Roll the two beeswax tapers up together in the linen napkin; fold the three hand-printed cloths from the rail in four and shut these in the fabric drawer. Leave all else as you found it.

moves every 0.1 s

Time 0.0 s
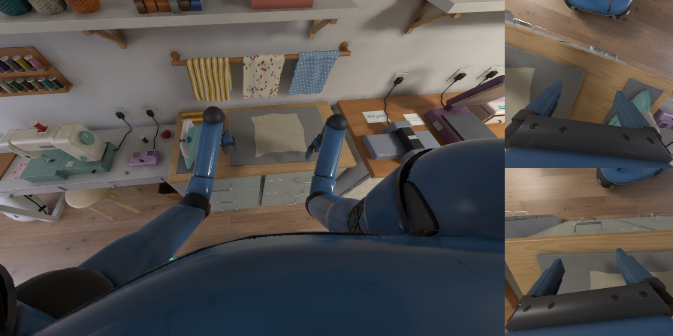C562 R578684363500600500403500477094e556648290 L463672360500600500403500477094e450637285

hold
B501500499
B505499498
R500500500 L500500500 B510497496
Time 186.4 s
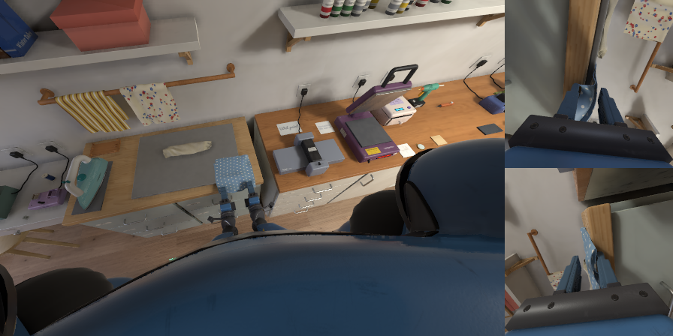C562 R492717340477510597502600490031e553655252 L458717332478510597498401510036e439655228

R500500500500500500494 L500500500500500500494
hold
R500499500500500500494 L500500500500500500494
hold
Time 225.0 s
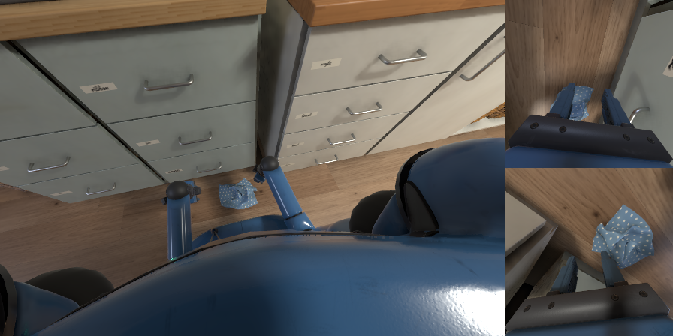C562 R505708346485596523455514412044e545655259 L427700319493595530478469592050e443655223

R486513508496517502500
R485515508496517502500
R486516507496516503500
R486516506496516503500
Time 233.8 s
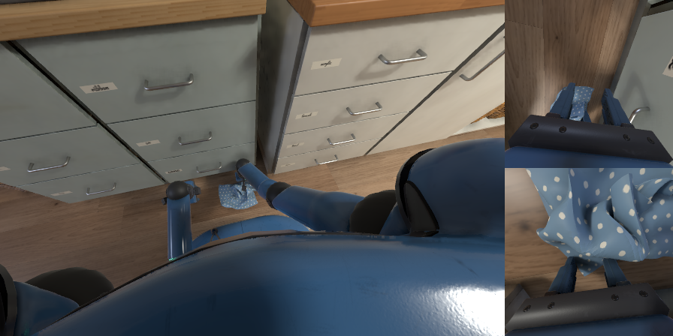C562 R485746353499600503403500478047e521642296 L427700319493595530478469592050e443655223

hold
R500500500
R500501500
R500503500
R500503501
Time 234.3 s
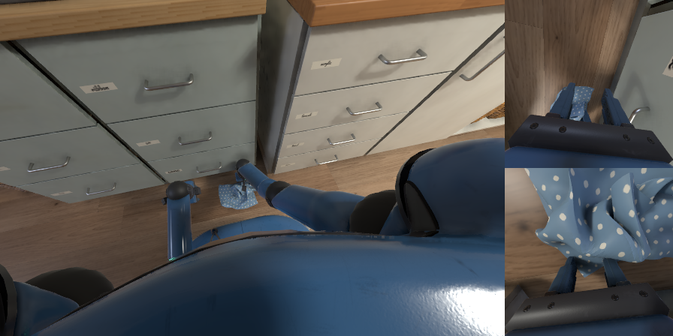C562 R485747353499600503403500478047e520641297 L427700319493595530478469592050e443655223

R500503501
R500504500
hold
R500504500
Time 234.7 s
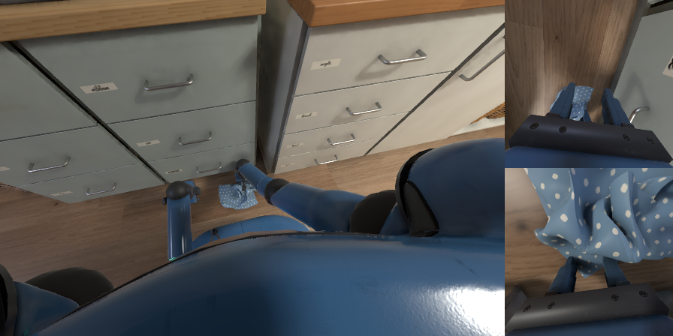C562 R485747354500600503403500478047e519640299 L427700320493595530478469592050e443655223

hold
R500500500500500500500
hold
hold
hold
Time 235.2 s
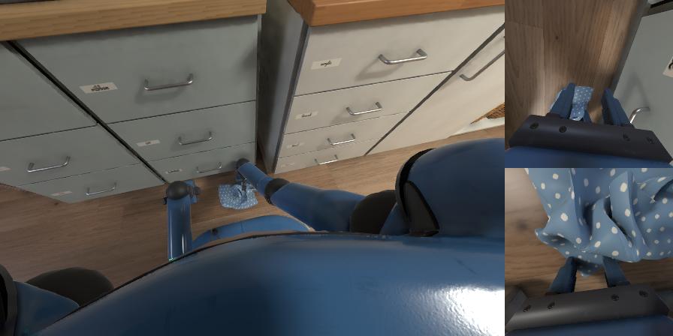C562 R485747354500600502403500477047e519640299 L427700319493595530478469592050e443655223

hold
hold
R500501500500500500493
R500502500
hold
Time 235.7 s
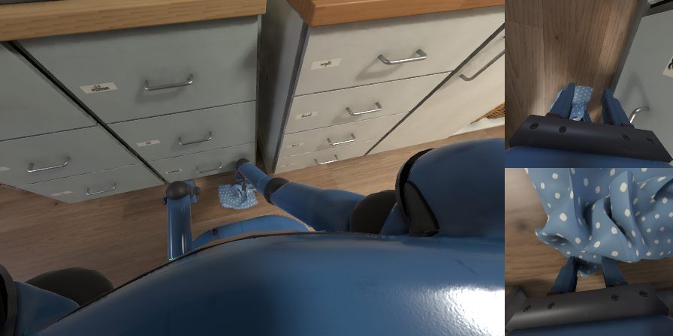C562 R485747354500600502403500477041e519639300 L427700320493595530478469592050e443655223

R500502500501500500493
hold
R501502499500500500493
hold
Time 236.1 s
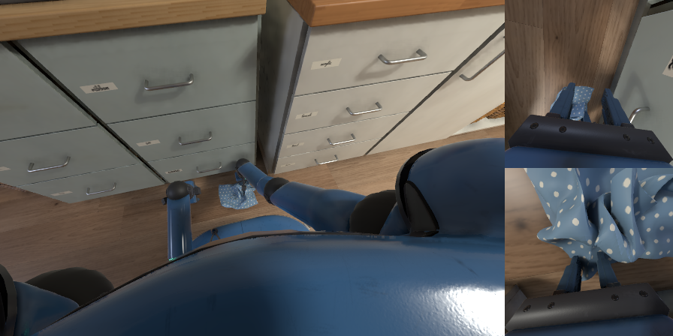C562 R485747354499600503403500477031e519639300 L427700320493595530478469592050e443655223

R501502498500500500493
hold
R501502499500500500493
hold
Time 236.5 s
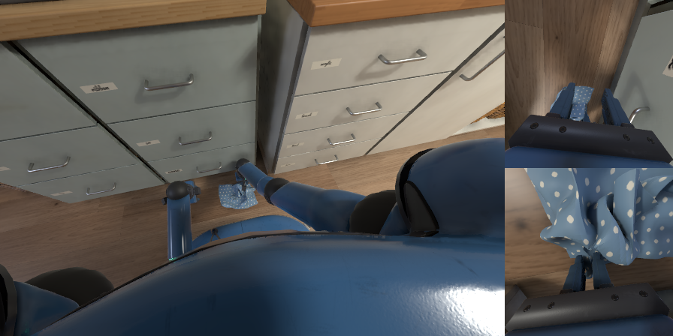C562 R485747354499600503403500477018e519639299 L427700320493595530478469592050e443655223

R501502498500500500493
hold
R501502499500500500496
hold
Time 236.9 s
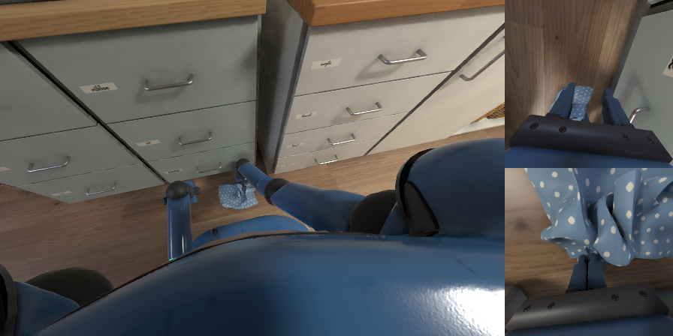C562 R485747354499600503403500477007e519640299 L427700320493595530478469592050e443655223

R501502499500500500497
hold
hold
hold
R501502499500500499497
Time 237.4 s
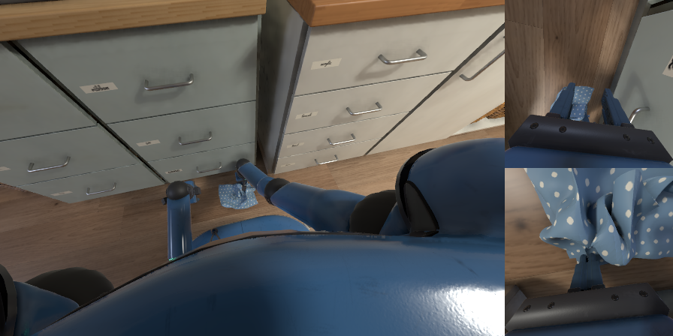C562 R485747354499600503403500477002e519640299 L427700320493595530478469592050e443655223

R501497498
R502489497501500500500
R503479496503501501500
R504470495503501501500
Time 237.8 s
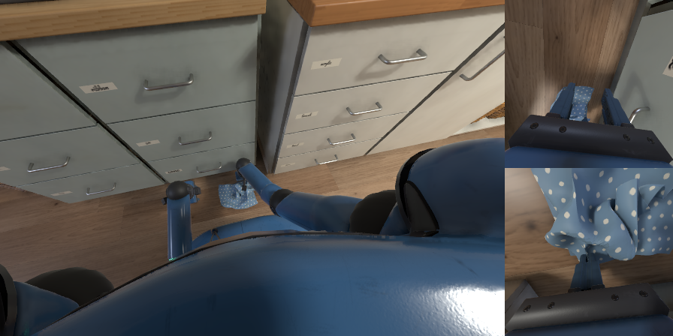C562 R486740352499600505402500478002e524645291 L427700319493595530478469592050e443655223

R506465493503502500500
R508462491504504500500
R510462488504506501500
R512462487504507501500
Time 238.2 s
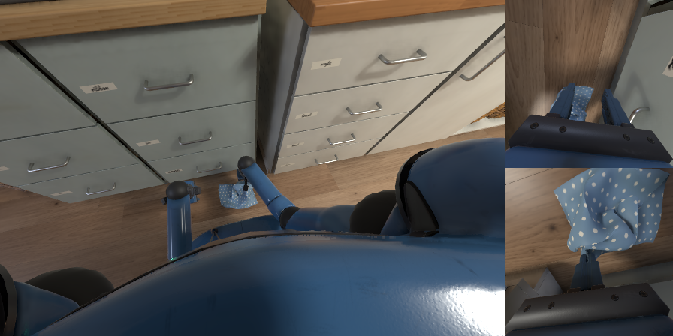C562 R489726349498599511401500483002e533652277 L427700319493595530478469592050e443655223

R513462487504508500500
R513462487504508500500
R512462486504507500500
R510462485506507500500
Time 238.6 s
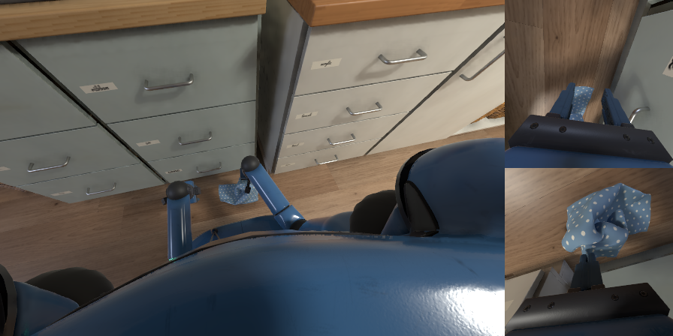C562 R494709343499598518400500494002e540654267 L427700319493595530478469592050e443655223

R508462485508508499500
R508462485509508499500
R507464485509508500500
R506468486508507500500
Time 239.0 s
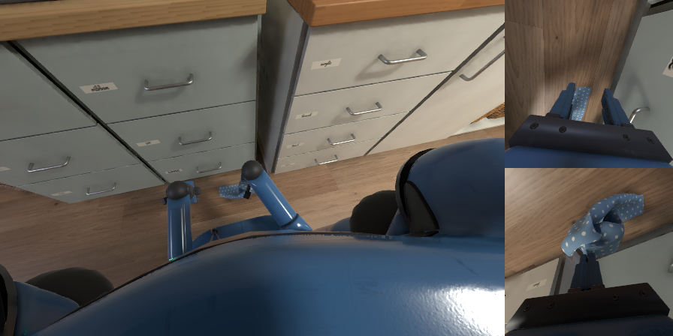C562 R498690335503595532400500508002e545655258 L427700319493595530478469592050e443655223

R505474489506505499500
R503481492504504499500
R501489495502503500500
R501496498
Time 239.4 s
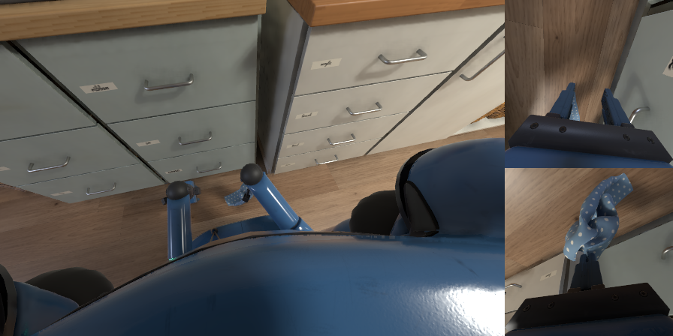C562 R499683332505593537401500512002e548655255 L427700319493595530478469592050e443655223

R501499500
hold
hold
hold
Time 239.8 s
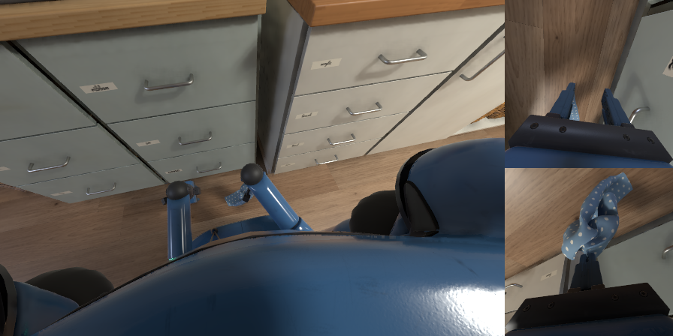C562 R499683332505593537401500512002e548655255 L427700319493595530478469592050e443655223

hold
hold
R500499500
R500497500 L500497500
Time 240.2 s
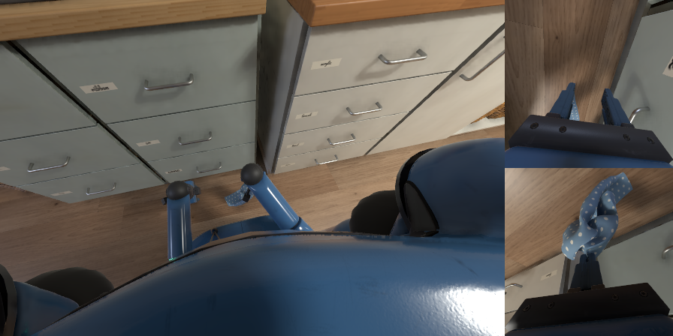C562 R499683332505593537401500512002e548655255 L427700319493595530478469592050e443655223

R500494500e500494500 L500494500e500494500
R500490500e501489499 L500490500e500489500
R500488500e501486499 L500488500e500486500
R500485500e500484500 L500485500e500484500
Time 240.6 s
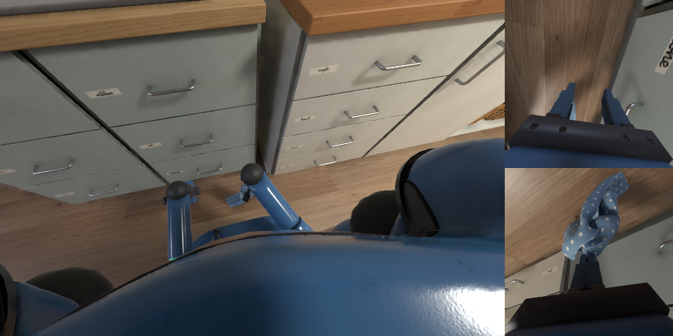C562 R499683332505593537401500512002e548655255 L427700319493595530478469592050e443655223

R500481500e500481500 L500481500e500481500
R500478500e500480500 L500478500e500480500
R500476500e499480501 L500476500e500480500
R500475500e499480501 L500475500e500480501
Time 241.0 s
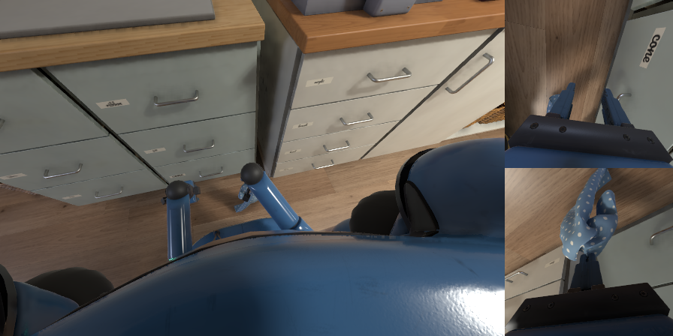C562 R499682332505593537401500512002e547656256 L427699319493595530478469592050e443656223

R500478500e500480500 L500478500e500480500
R500479500e500480500 L500480500e500480500
R500480500e500480500 L500480500e500480500
R500480500e500480500 L500480500e500480500
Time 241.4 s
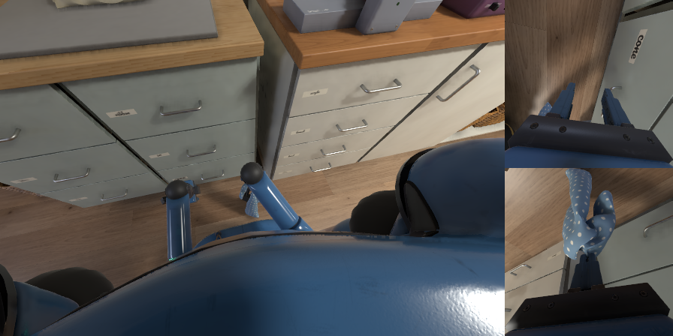C562 R499682332505593537401500512002e547656256 L427698319493595530478469592050e443656224

R500480500e500480500 L500480500e500480500
R500479500e500480500 L500479500e500480500
R500480500e500480500 L500480500e500480500
R500480500e500480500 L500480500e500480500
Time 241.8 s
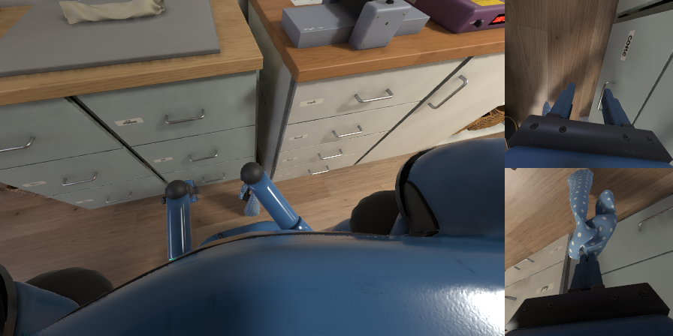C562 R499682332505593537401500512002e547655256 L427698320493595530478469592050e443655224

R500480500e500480500 L500481500e500480500
R500481500e501480499 L500481500e500480499
R500480500e500480500 L500479500e500480500
R500479500e500480500 L500479499e500480500
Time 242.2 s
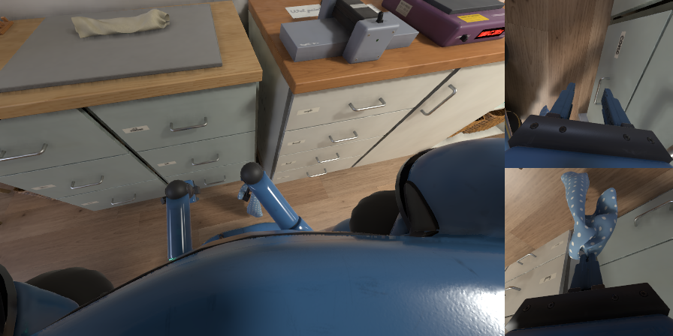C562 R499682332505593537401500512002e547656256 L427698320493595530478469592050e443656224

R500480500e500480500 L500481500e500480500
R500479500e500480500 L500480500e500480500
R500479500e500480500 L500479500e500480500
R500480500e500480500 L500480500e500480500
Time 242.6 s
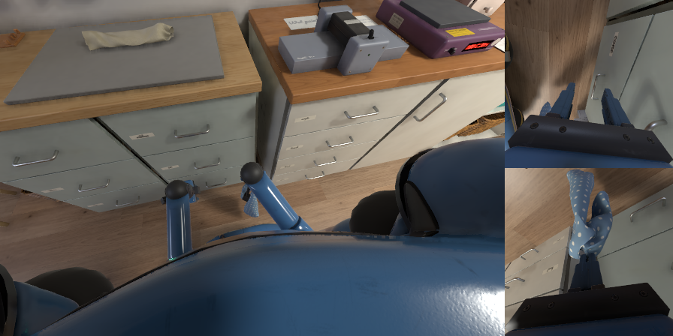C562 R499681332505593537401500512002e547655256 L427698319493595530478469592050e443655224

R500481500e501480499 L500481500e500480500
R500480500e500480500 L500479500e500480500
R500480499e500480500 L500480500e500480500
R500479499e500480500 L500480500e500480500
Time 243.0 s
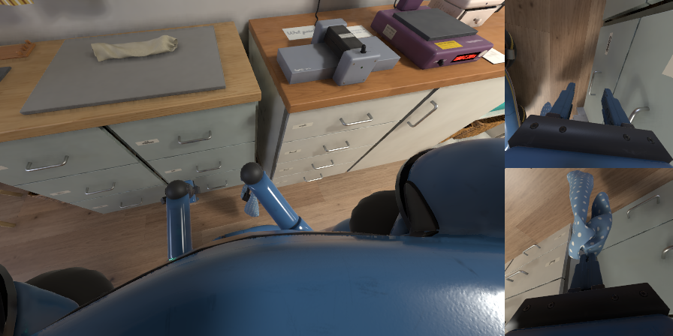C562 R499682332505593537401500512002e547656256 L427699319493595530478469592050e443656224

R500480500e500480500 L500480500e500480500
R500480500e500480500 L500479500e500480500
R500479500e500480500 L500479500e500480500
R500479500e500480500 L500479500e500480500
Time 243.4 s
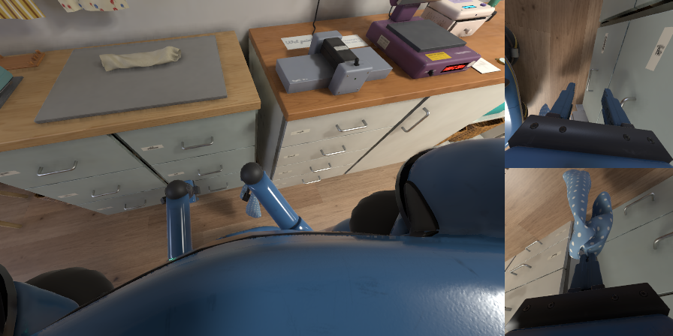C562 R499681332505593537401500512002e547656256 L427698319493595530478469592050e443656224

R500480500e500480500 L500480500e500480500
R500481500e500480500 L500481500e500480500
R500480500e500480500 L500480500e500480500
R500479500e500480500 L500480500e500480500
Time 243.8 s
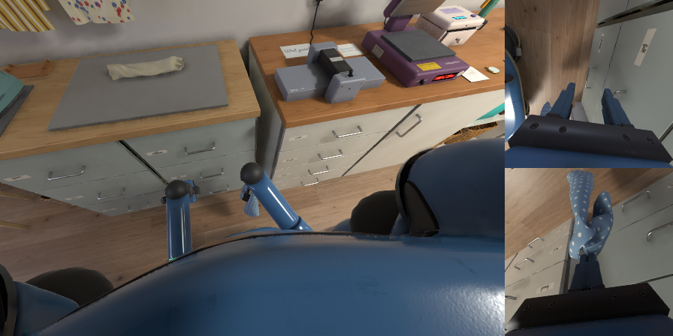C562 R499682332505593537401500512002e547656256 L427698319493595530478469592050e443656224

R500480500e500480500 L500480500e500480499
R500480500e500480500 L500481500e500480499
R500480500e500480500 L500480500e500480499
R500480500e500480500 L500480499e500480500
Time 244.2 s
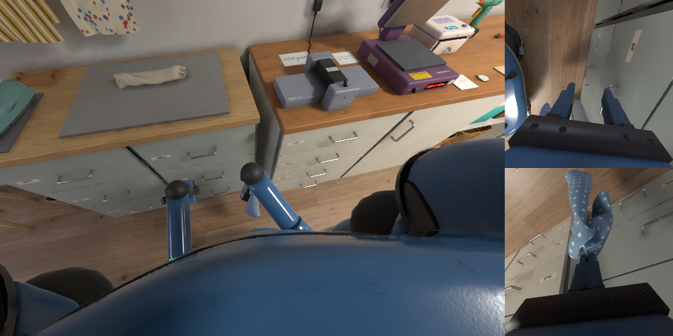C562 R499682332505593537401500512002e547656256 L427699319493595530478469592050e443656224

R500481500e501480499 L500481500e500480499
R500484500e502480498 L500484500e500480499
R500488500e502483498 L500487500e500483499
R500491500e501489499 L501491500e500489499
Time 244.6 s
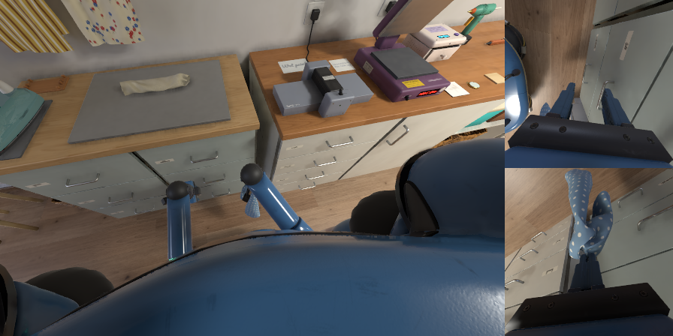C562 R499684332505593537401500512002e548656255 L427700319493595530478469592050e443655223

R500494500e500494500 L500494500e500494500
L500497500
hold
hold
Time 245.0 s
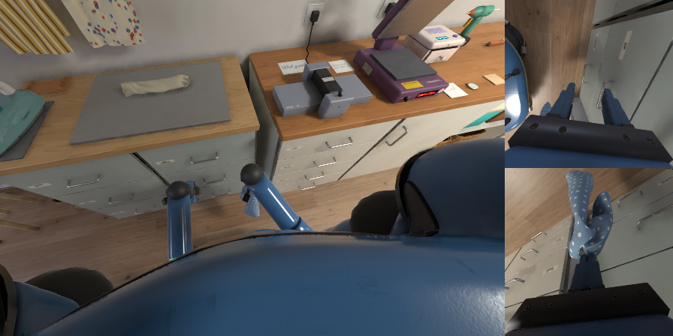C562 R499684332505593537401500512002e548655255 L427700319493595530478469592050e443655223

hold
hold
hold
hold
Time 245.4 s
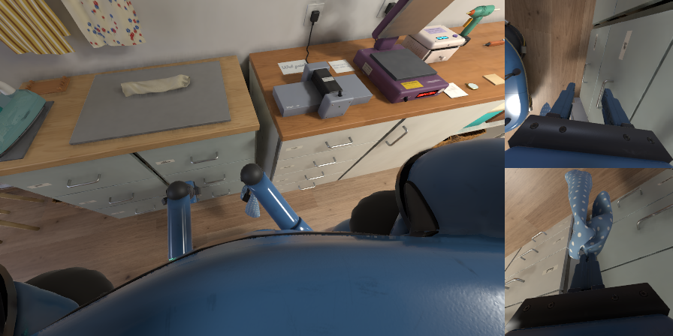C562 R499684332505593537401500512002e548655255 L427700319493595530478469592050e443655223

R500498500 L500499500
R500496500e500497500 L500496500e500497500
R500492500e500493500 L500492500e500493500
R500489500e500489499 L500489500e500489500
